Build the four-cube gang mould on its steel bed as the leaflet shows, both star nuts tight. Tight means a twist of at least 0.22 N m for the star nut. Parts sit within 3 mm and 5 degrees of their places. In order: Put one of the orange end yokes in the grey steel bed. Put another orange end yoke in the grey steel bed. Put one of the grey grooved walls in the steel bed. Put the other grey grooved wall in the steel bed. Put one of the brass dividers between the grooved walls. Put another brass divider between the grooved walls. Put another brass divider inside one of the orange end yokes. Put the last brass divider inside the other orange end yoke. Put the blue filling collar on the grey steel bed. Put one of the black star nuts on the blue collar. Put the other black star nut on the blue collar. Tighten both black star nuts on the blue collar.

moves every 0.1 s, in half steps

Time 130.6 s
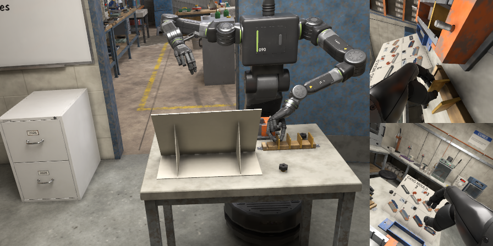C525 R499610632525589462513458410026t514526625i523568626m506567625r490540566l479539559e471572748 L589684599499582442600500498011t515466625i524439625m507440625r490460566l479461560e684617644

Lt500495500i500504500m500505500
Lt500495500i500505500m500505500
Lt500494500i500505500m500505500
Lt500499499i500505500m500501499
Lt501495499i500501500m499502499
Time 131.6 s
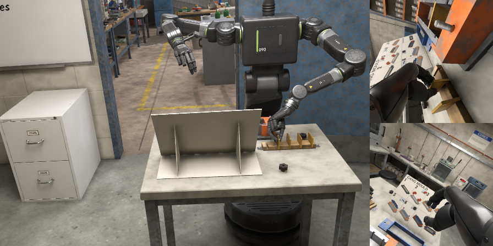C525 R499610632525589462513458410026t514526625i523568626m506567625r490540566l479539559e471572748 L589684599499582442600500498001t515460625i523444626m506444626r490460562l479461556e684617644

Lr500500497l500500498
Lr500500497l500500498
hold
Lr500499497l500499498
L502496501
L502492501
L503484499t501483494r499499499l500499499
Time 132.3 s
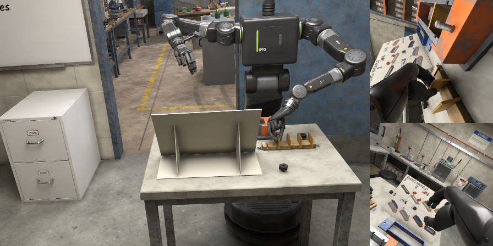C525 R499610632525589462513458410026t514526625i523568626m506567625r490540566l479539559e471572749 L589684599499582442600500498001t515460625i524444625m506444626r490459557l479460552e684616644

L501474498
L497460505
L489444512t501483493m500509496r500498499l500499499
L477428522503500499500e492456482
L464418533504500500500e480450478
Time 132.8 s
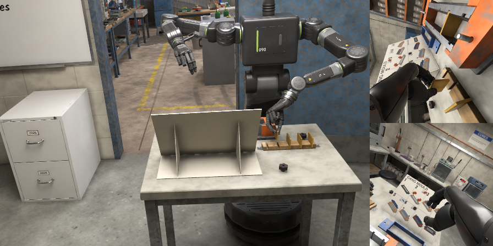C525 R499610632525589462513458410026t514526625i523568626m506567625r490540566l479539559e471572748 L586673601499582443600500498001t515460625i524444625m506444626r490457556l478458551e684610642

L453420545506500501500
L443434553507502499500
L435454560507502499500
L427472567509500500500
L420488572509500500500
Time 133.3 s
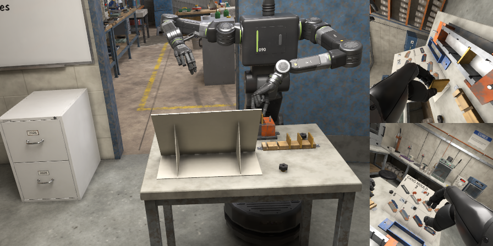C525 R499610632525589462513458410026t514526625i523568626m506567625r490540566l479539559e471572748 L571659615499585448600500498001t515460625i524444625m506444626r490457556l478458551e673604637

L419498574509500500500
L421504573508502502500
L430508566508500502500e421520503
L444516552506500501500e434518505
R504498500 L462526536e453518506
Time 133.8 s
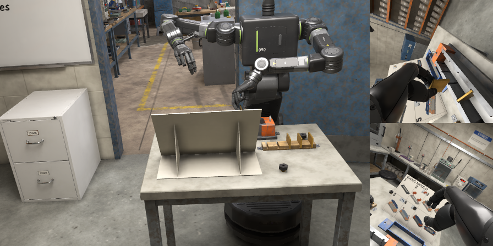C525 R499610633525589462513458410026t514526625i523568626m506567625r490540566l479539559e471572748 L552661632499589454600500497001t515460625i524444625m506444626r490457556l478458551e653610636

L483528518e476520507
L496522507
L503512499
L503504499
hold
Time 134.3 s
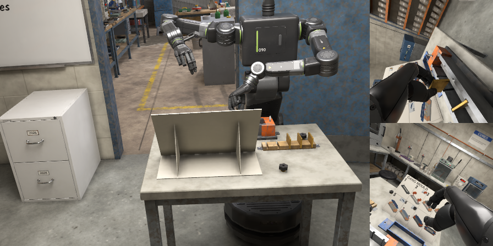C525 R499610633525589462513458410026t514526625i523568626m506567625r490540566l479539559e471572749 L549666634498589454600500497001t515460625i524444625m506444626r490457556l478458551e651613638

hold
hold
L503502499501502503500
L503504499503502504500
L504508500
L504508500500500504500
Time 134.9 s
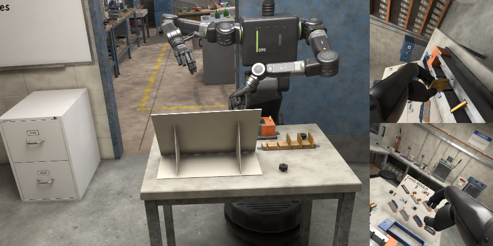C525 R499610633525589462513458410026t514526625i523568626m506567625r490540566l479539559e471572749 L549667635497589455600502496001t515460625i524444625m506444626r490457556l478458551e652614638

L503510499
L502508501
L500506500497500501500t501483494i498509497
L500504500493500501500
L503504504487500500500
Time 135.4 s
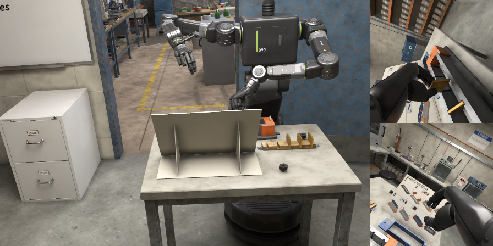C525 R499610633525589462513458410026t514526625i523568626m506567625r490540566l479539559e471572749 L549669634495588453600504496001t515461625i524445625m506445626r490457556l478458551e652617639

L502504508482500499500
L502506508484500500500
L503506506488500500500
L503502504
hold
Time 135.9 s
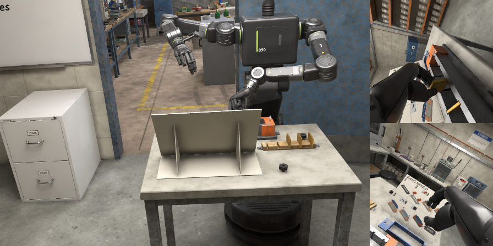C525 R499610633525589462513458410026t514526625i523568626m506567625r490540566l479539559e471572749 L549671636495582443600503496001t515461625i524445626m506445626r490457556l478458551e651620640

hold
hold
hold
L503504499
L503510499
L504518502
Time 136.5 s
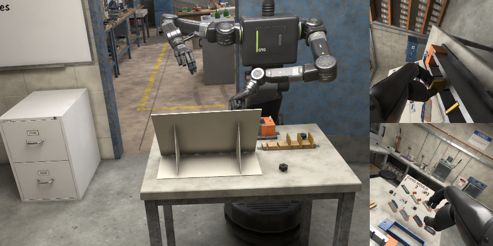C525 R499610633525589462513458410026t514526625i523568626m506567625r490540566l479539559e471572749 L549672636495582443600503496001t515461625i524445625m506445626r490457556l478458551e651620640

L502524501499498502500
L502530501
L503530499
L502526501
L503520499
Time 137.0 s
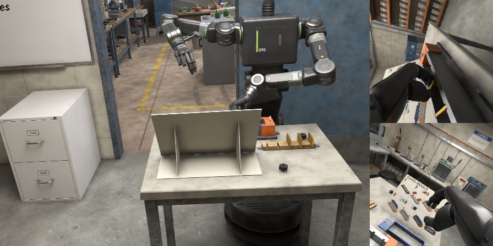C525 R499610633525589462513458410026t514526625i523568626m506567625r490540566l479539559e471572749 L549680636495582443600504497001t515461625i524445625m506445626r490457556l478458551e651625643

L502514501
L503506499
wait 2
L503500499t500491497i499504498m500504498
Lt500501500i500501500m500501500
Li500499500m500499500
Lt500501500i500498500m500498500
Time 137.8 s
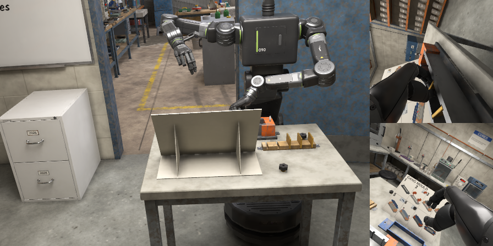C525 R499610633525589462513458410026t514526625i523568626m506567625r490540566l479539559e471572749 L549681636495582443600504497004t514463625i524444626m506443626r490457556l478458551e651627644

Lt500502500i500498500m500498500
Lt500502500i500497500m500497500
Lt500508500i500491500m500493500r500502504l501502502
Lt500508499i500489499m500493499r500501503l500501502
Lt501506499i500490499r500502507l500501504
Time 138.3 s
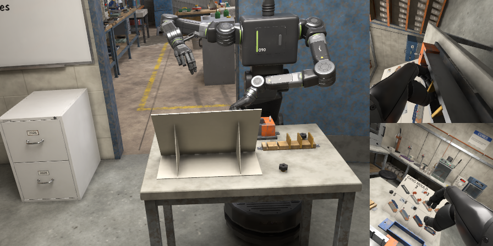C525 R499610633525589462513458410026t514526625i523568626m506567625r490540566l479539559e471572749 L550681636495582443600504497021t514470625i524433625m506436625r490458559l478459553e651627644

Li500493500r500501505l500501503
Lr500500504l501502504
Li500499500r500500502l501501503
Li500504500r500500502l501500504
Ll500500502
Lr500500501
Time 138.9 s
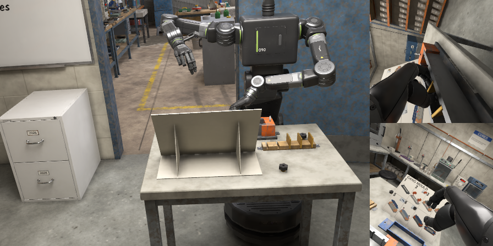C525 R499610633525589462513458410026t514526625i523568626m506567625r490540566l479539559e471572749 L549681636495582443600504497024t515472624i524432625m507435625r490459565l479461559e651627644

Li500502500
L502494501
L502488501
L501470498e497478489
L501448498i500501500e495464484
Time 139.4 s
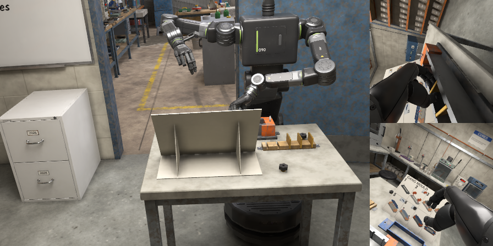C525 R499610633525589462513458410026t514526625i523568626m506567625r490540566l479539559e471572749 L549677636495582443600504497023t515472624i524434625m507435625r490459566l478461559e651625643

L501436498
L503440499
L503458499
L503478499
hold
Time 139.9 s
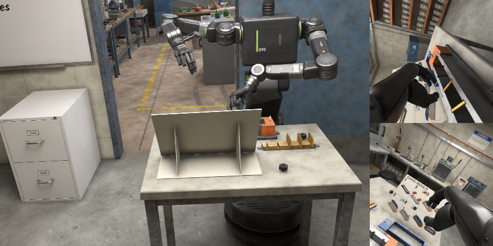C525 R499610633525589462513458410026t514526625i523568626m506567625r490540566l479539559e471572749 L549667636495582443600504497022t515472624i524434625m507435625r490459566l478461559e651618640

hold
hold
L515500490
L529504480
L555506462
L573510449501500498500
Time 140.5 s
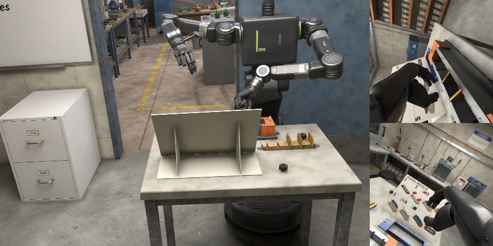C525 R499610633525589462513458410026t514526625i523568626m506567625r490540566l479539559e471572749 L557668630495582443600503497022t515472624i524434625m507434625r490459566l478461559e657618639

L587512436e582476497
L591512433501498498500e582472499
L592512432e581472506
L593514434499500497500e577472510
L593514434499500497500
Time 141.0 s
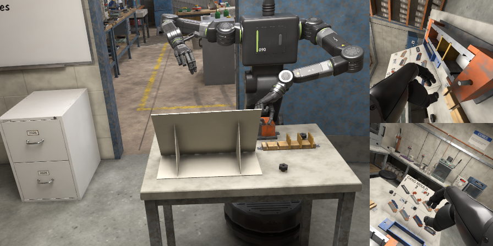C525 R499610633525589462513458410026t514526625i523568626m506567625r490540566l479539559e471572749 L580671614497582443600501497022t515472624i524434625m507434625r490459566l478461559e679611640

L594514433
L588510434
L582510442501500498500
L563508455
L541506470
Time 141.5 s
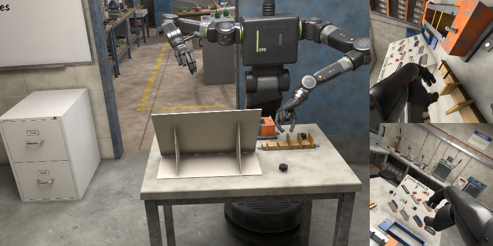C525 R499610632525589462513458410026t514526625i523568626m506567625r490540566l479539559e471572749 L599674599498582443600501497022t515472624i524434625m507434625r490459566l478461559e693603644

L519502485
L508498493498498499500
L503498499
hold
hold
L502510501
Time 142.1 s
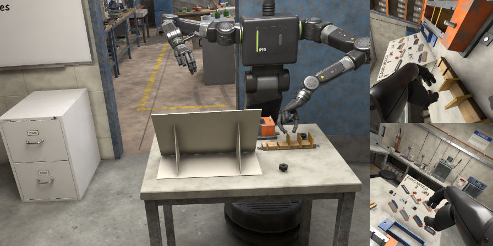C525 R499610633525589462513458410026t514526625i523568626m506567625r490540566l479539559e471572749 L601675598499582443600500498022t515472624i524434625m507434625r490459566l478461559e694603644

L501522503
L501534503
L502538501
L503534499
L502524501
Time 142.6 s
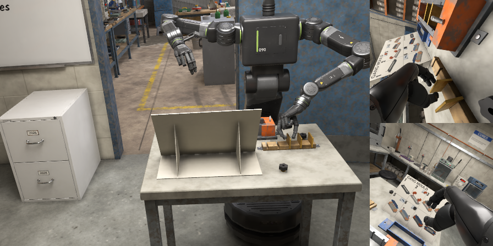C525 R499610632525589462513458410026t514526625i523568626m506567625r490540566l479539559e471572749 L601682598499582443600500498022t515472624i524434625m507434625r490459566l478461559e693609645

L502512501
hold
hold
Lt500498500i500502500m500502500
Lt500496500i500504500m500505500
hold
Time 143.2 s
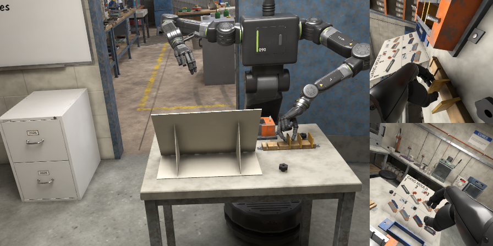C525 R499610633525589462513458410026t514526625i523568626m506567625r490540566l479539559e471572749 L601684598499582443600500498017t515469624i524437625m507438625r490459566l478461559e693610645

Lt500496500i500504500m500505500
Lt500497500i500504500m500505500
Lt500497500i500504500m500505500
Lt500497500i500504500m500505500
Lt500496500i500504500m500505500
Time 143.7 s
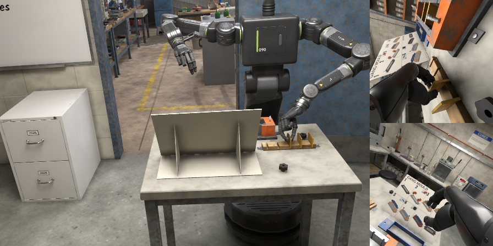C525 R499610633525589462513458410026t514526625i523568626m506567625r490540566l479539559e471572749 L601684598499582443600500498005t515465624i524443625m507445625r490459566l478461559e693610645

Li500505500m500505500
Lt500501500i500505500m500500499
Lt500498500i500502500m500502499
Lt500492498i499502499m499504498
Lt501485495i498504497m499507497r500500497l501500497
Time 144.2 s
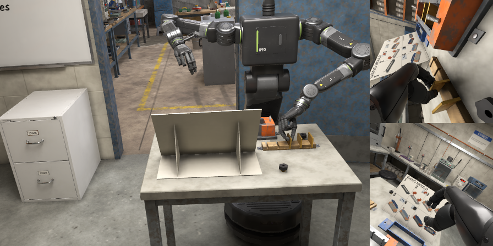C525 R499610633525589462513458410026t514526625i523568626m506567625r490540566l479539559e471572749 L601684598499582443600500498003t515464625i524446626m506447625r490459566l478461559e693610645

Lt501482494i498506497m499508497
Lt501484494m499508496r500500497
Li499507497r500500497l501499498
Lm500509496l501499498
Lr500500497l500500498
Ll500500498
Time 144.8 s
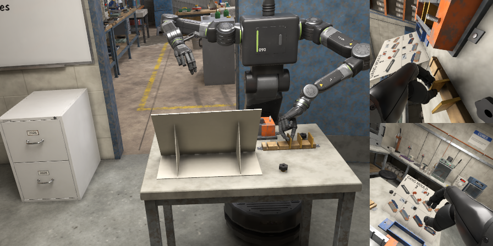C525 R499610632525589462513458410026t514526625i523568626m506567625r490540566l479539559e471572749 L601684598499582443600500498001t515463624i524446625m507447626r490460560l479460554e693610645

Li498507498r500499497l500500498
L502496501
L502492501m498508496r500499498l500499498
L502484501
L500470500
L493454505r499499499l500499499e500460488
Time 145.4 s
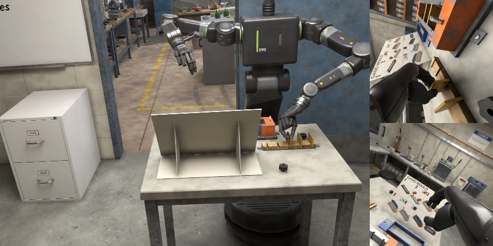C525 R499610632525589462513458410026t514526625i523568626m506567625r490540566l479539559e471572749 L601681599499582443600500498001t515463624i523446625m506447626r490458557l479459551e693608645

L479438514501500498500e491456484
L457426524e479456480
L438420534503502499500
L427426542505500498500
L418438546505500498500
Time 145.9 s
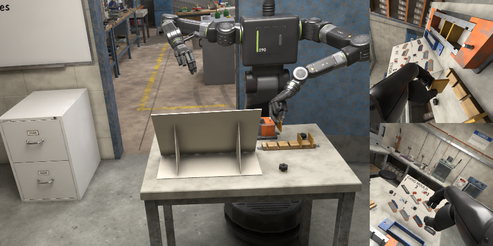C525 R499610632525589462513458410026t514526625i523568626m506567625r490540566l479539559e471572749 L589664605500583444600499498001t515463624i523446625m506447626r490458556l478458551e687598640

L411456550505500498500
L405476553505500498500
L399490556505500498500e397504480
L395496559505502498500
L394496561
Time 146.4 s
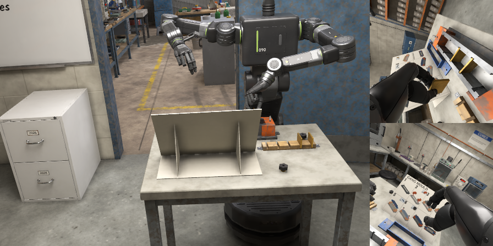C525 R499610632525589462513458410026t514526625i523568626m506567625r490540566l479539559e471572749 L564658619501586448600497497001t515463624i523446625m506447626r490458556l478458551e663597634

L396500562505500498500
L400502557505500498500e396546516
L405506553e404576530
L426516544503502499500e424582536
L449524531e445570534
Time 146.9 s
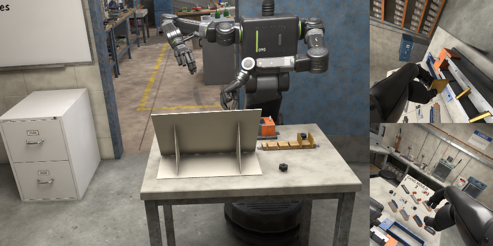C525 R499610633525589462513458410026t514526625i523568626m506567625r490540566l479539559e471572748 L538660633503588452600495497001t515463624i523446625m506447626r490458556l478458551e638611639

L474526515502500501500e470554527
L492524507e487542520
L502516501e495526513
L503506499
hold
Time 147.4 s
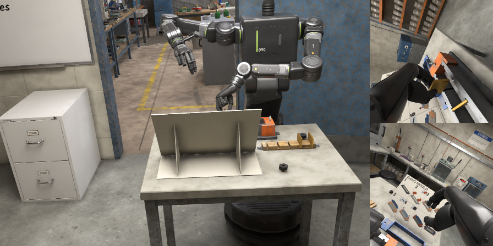C525 R499610633525589462513458410026t514526625i523568626m506567625r490540566l479539559e471572749 L535666635503588453600495497001t515463624i523446625m506447626r490458556l478458551e635620643

hold
hold
hold
Lt500485495r500499500
L503496499
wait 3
